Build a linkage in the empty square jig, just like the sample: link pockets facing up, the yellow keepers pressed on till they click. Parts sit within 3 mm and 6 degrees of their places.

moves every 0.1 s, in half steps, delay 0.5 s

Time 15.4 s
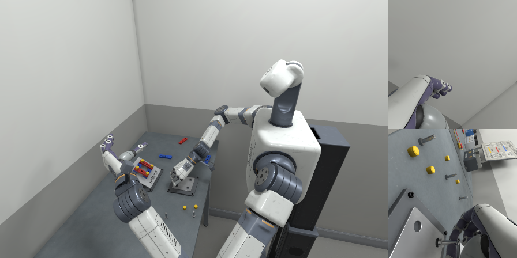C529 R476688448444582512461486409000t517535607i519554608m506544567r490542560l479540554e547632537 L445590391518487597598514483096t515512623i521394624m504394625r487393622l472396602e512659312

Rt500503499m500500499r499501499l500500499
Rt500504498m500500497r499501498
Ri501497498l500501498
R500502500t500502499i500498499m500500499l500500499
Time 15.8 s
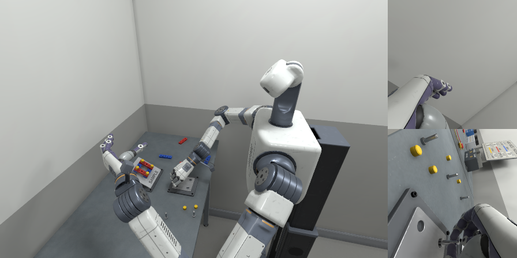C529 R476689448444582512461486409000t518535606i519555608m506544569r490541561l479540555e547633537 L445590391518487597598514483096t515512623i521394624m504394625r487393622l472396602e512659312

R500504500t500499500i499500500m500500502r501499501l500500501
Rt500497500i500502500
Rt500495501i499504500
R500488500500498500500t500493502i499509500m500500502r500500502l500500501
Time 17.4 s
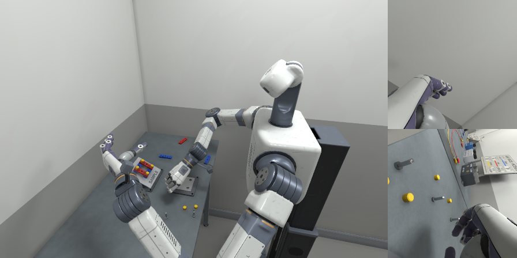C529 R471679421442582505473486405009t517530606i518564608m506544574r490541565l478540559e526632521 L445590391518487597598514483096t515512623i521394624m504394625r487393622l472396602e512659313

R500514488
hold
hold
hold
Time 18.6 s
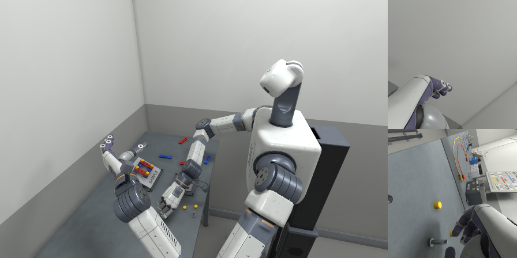C529 R468689401442581499481486403009t517530606i518564608m506544574r490541566l479539559e518640505 L445590391518487597598514483096t515512623i521394624m504394625r487393622l472396602e512659313

hold
hold
Rt500505500i500495500
hold
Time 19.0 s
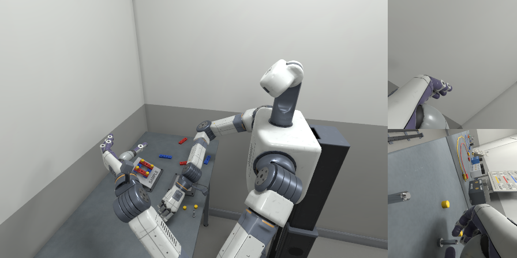C529 R468692401441581499481486403009t517530606i518564608m506544574r490541566l479539559e519643505 L445590391518487597598514483096t515512623i521394624m504394625r487393622l472396602e512659313

Ri501495500
Ri501496500
Rt500501500
Rt500497500i500499499
Rt500500499i500497498m500500499r500500499l500500499
Rt500503500i500499500m500500501r500500501l500499500
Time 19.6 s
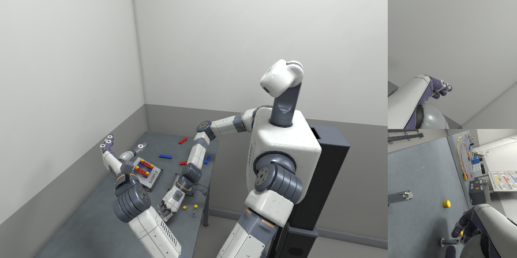C529 R468692401441581499481486403002t518534606i518560608m506544574r490541566l479539559e519643505 L445590391518487597598514483096t515512623i521394624m504394625r487393622l472396602e512659313

Rt500501500i500498500m500499500r499500500
Rt500503499i500497499m500500497r500500498l500500498
R500488500i501496498m500500497r500500497l501501497e490484502
R500464500t501504498i501495498m500500497r500500497e485470505
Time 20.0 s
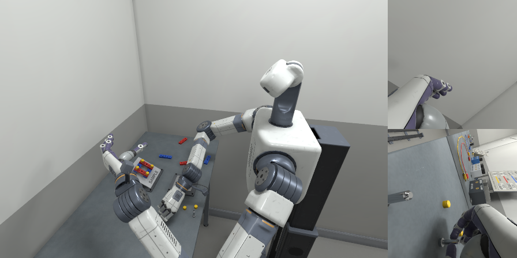C529 R468692401441581499481486403002t517534606i519557607m506544574r490540565l479539559e519643505 L445590391518487597598514483096t515512623i521394624m504394625r487393622l472396602e512659313

R501440508502502500500m500500497r500500497l501501498
R504424526502504500500m500500497r500500497l500500498
R509436551500508500500m500500497l500500498
R514462581500508500500m500500497r500500497l500500498
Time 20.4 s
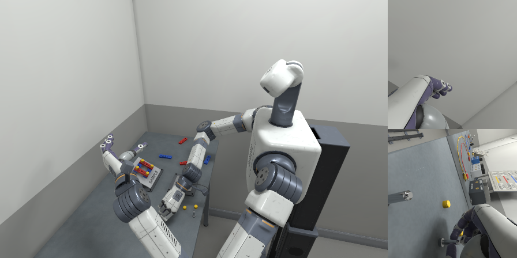C529 R468691401441581499481486403000t517536606i519555607m507544572r490540564l479539557e518642505 L445590391518487597598514483096t515512623i521394624m504394625r487393622l472396602e512659312

R519486598500508500500t500503499i500497499m500500497l500501498
R520496604500508500500r500501498
R518500605500510498500t500502499i500498499m500501499e570476577
R518502605500510498500m500501500r500501500e575470575
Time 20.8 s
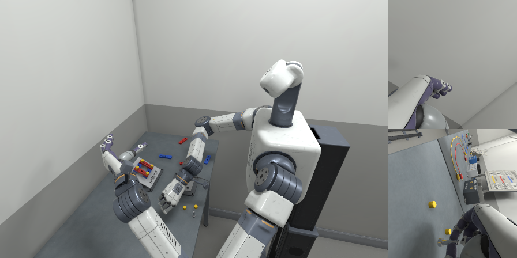C529 R468678405441581501479486403000t518536606i519554607m507544569r490540561l479540555e517633511 L445590391518487597598514484096t515512623i521394624m504394625r487393622l472396602e512659312

R519504602500508500500m500500501r500501501l500500501e580472568
R519508600500508500500t500501500i500499499m500500502r500500502l500500502
R516522597500508500500m500499503
R515544587500508500500r500500502l501499502
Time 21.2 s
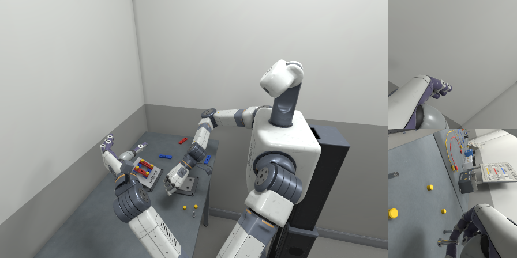C529 R472675426441581505473486405000t518536606i519554608m507544565r490541558l478541553e531629528 L445590391518487597598514483096t515512623i521394624m504394625r487393622l472396602e512659312

R511552567502508500500t500503499i500498499
R508548547502506500500i500497499
R504532526500504500500m500501500r499500499l500500499
hold
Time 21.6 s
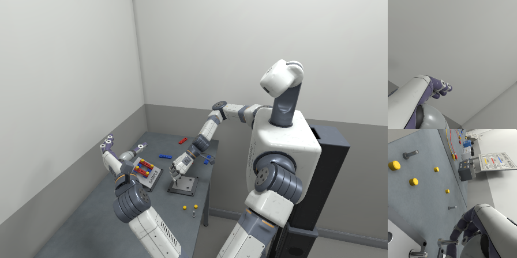C529 R476676449442581508467486407000t518535606i519555608m507544567r490541560l478541554e549624541 L445590391518487597598514484096t515512623i521394624m504394625r487393622l472396602e512659312

R500502502
Rt500502499i500498499
Rt500501499m500500501r500500501l500500501
R500502500r500500502
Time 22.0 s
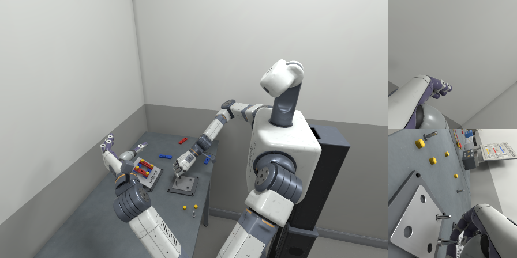C529 R479686462442581511462486408000t517536606i519555608m507543568r490541561l479540556e559626544 L445590391518487597598514483096t515512623i521394624m504394625r487393622l472396602e512659312

R500504500i500499499m500500502l501500502
R500504500
R500504498i500498499
R500504498t501503499
R500506500i501497498m500500499r500500499l500500499
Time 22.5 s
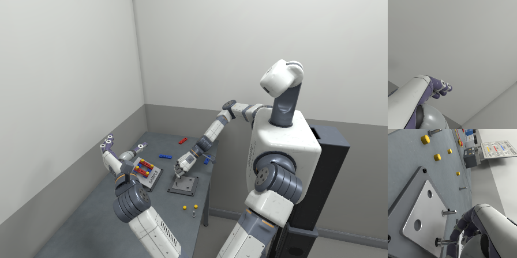C529 R479687463442581512462486409000t517535606i519555608m507544569r490541561l478540555e559626544 L445590391518487597598514483096t515512623i521394624m504394625r487393622l472396602e512659312

Rm500500498r500500498l500500498
R500502500
Ri500497499m500500498
Rt500503499r500501499l500501499
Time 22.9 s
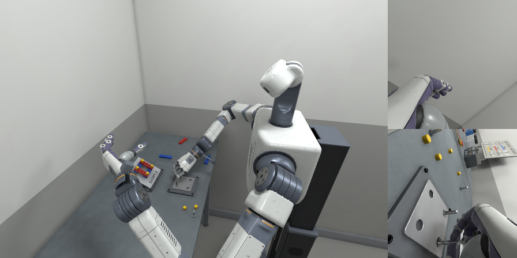C529 R479688462442581512462486409000t517535606i519555608m507544570r490541562l479540557e559627544 L445590391518487597598514483096t515512623i521394624m504394625r487393622l472396602e512659312

Rm500500498r500501499
Rt500502499i500498499m500500499r500500499
R500502500t501500500i500500499m500500501r500499501l500499501
R500504500t500498500i500502500
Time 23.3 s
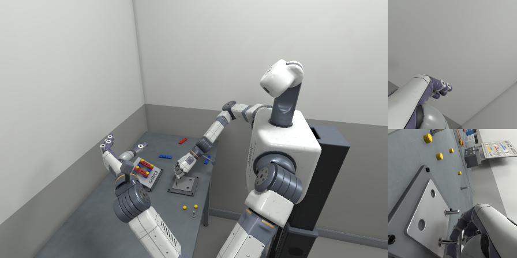C529 R479689463442581512462486409000t518536606i519554607m507544568r490541560l479540555e559627544 L445590391518487597598514483096t515512623i521394624m504394625r487393622l472396602e512659312

Rt500495501i500504500
R500490500t500492501i500509500m500500502r500500501l501500501
R500468500t500495500i499508500m500500504r500500502l501500502
R492454487t500499499i499505500m499500505r500500504
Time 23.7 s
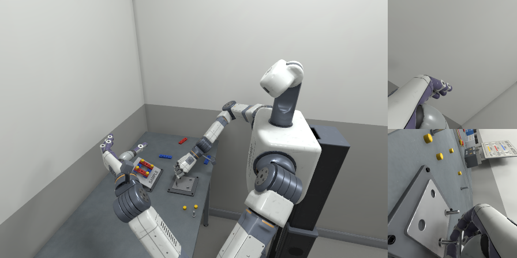C529 R479689462442581512462486409000t518535606i519555608m507544567r490541560l478541554e559627544 L445590391518487597598514483096t515512623i521394624m504394625r487393622l472396602e512659312

R474454464500498500500r500499503l500500502
R457466440500496500500t500501500m500500502r500500502l500500502e426494472
R445482428502496500500m500500501r500500502e412506458
R442494422502496502500m500500501e414516449
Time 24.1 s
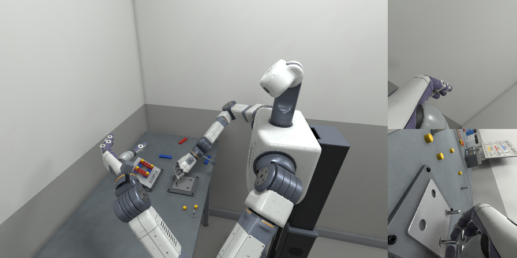C529 R479686462442581511462486409010t518528607i519563607m507544570r490541562l478540556e559626544 L445590391518487597598514483096t515512623i521394624m504394625r487393622l472396602e512659312

R444500420500496502500l500500501e417516443
R444500420
R444500422500496502500
R444498422l501499501
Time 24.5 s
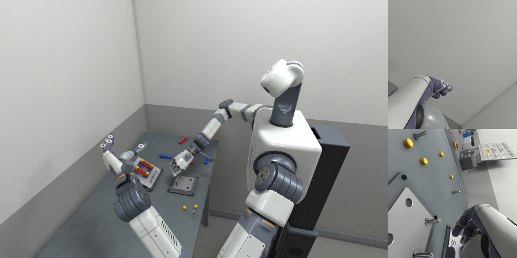C529 R471679451442581511464486408009t518530606i518564608m506544573r490540565l478540558e546625539 L445590391518487597598514483096t515512623i521394624m504394625r487393622l472396602e512659313

R444498422498496502500
R444500422498496502500
R444500422500496502500
R446504422500496502500
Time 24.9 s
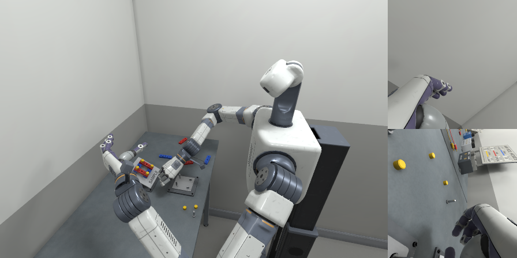C529 R458679434441580510467487407009t518530607i518564608m506544574r490540566l478540559e528628526 L446590391518487597598514483096t515512623i521394624m504394625r487393622l472396602e512659313

R447510426500496502500e456498422
R455520439500496502500e468502432
R470528456e483512450
R486530476
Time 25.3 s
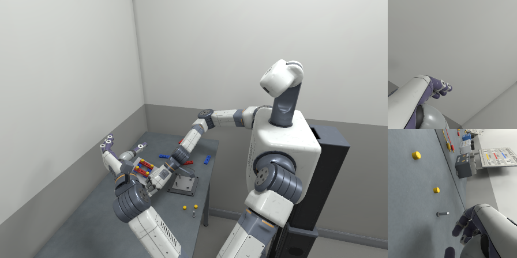C529 R446679417440580508469486406009t518530607i518564608m506544574r490540566l479539560e516629510 L445590391518487597598514483096t515512623i521394624m504394625r487393622l472396602e512659313

hold
hold
R500500502
hold
